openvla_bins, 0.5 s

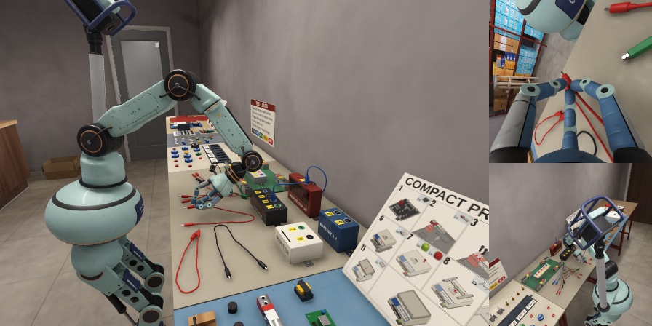R -170 148 921, -78 63 4, 59 72 37, 6, tips 0 -16 146, 9 4 145, -8 3 144. Base. Camera 499, -1 -94 -33

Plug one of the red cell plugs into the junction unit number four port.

130 113 124 128 130 122 0 128 128 128 128 128 128 128 128 128 128 128 128
